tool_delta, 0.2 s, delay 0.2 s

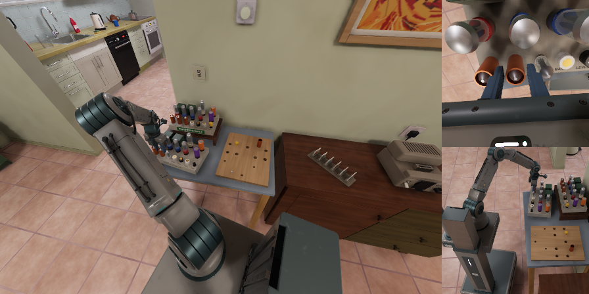R -344 678 610, 0 100 0, 94 0 -35, 35. Base. Head -67 47. Camera 772, 0 73 68, 100 0 0

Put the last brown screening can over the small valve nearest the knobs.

R503505449500500500501 B500500500 E500500
